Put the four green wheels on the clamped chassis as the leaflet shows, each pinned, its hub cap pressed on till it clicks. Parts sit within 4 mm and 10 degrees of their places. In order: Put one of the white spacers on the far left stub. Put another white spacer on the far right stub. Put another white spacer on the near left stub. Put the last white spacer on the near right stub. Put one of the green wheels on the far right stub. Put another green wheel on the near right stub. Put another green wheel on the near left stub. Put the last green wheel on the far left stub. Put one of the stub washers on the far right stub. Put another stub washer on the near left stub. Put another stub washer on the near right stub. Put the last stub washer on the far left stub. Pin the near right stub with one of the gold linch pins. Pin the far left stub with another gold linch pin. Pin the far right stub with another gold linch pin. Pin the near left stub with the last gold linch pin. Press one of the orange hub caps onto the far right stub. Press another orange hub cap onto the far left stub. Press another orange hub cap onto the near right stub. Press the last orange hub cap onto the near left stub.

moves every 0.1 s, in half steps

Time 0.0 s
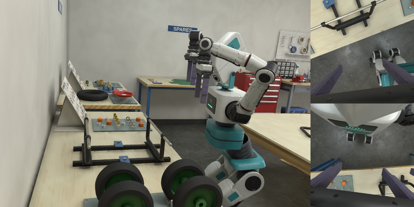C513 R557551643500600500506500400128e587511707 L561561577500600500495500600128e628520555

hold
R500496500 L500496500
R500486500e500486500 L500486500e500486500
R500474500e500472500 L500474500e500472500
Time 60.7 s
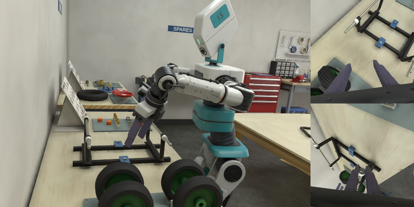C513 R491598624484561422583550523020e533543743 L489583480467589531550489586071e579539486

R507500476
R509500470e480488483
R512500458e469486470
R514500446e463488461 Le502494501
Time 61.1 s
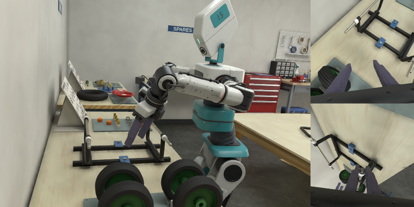C513 R493598617485561422583550523020e528541738 L489583480467589531550489586071e579539486

R515500441e460492454
R517500442
R513500456
R510498469
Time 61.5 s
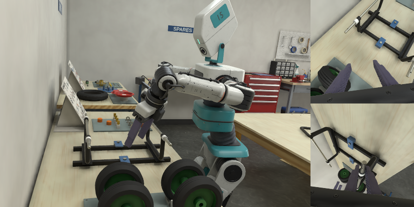C513 R496599605484561422583550523020e520541729 L489583480467589531550489586071e579538486

R506498478
R504500482
hold
hold
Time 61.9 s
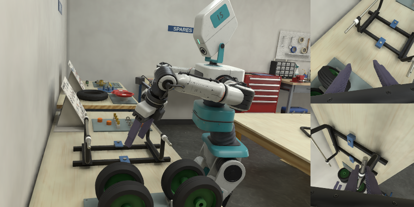C513 R497598601484561423584550523020e518542726 L489583480467589531550489586071e579538486

R502500497500500500514
hold
hold
hold
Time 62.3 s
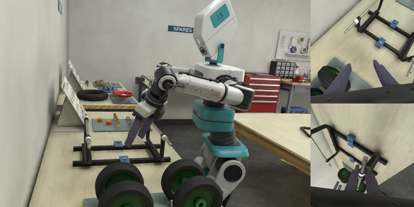C513 R497598601484561423584550523021e518542726 L489583480467589531550489586071e579538486

hold
hold
R500498504 L499500497
R502488515 L497498482499494497500
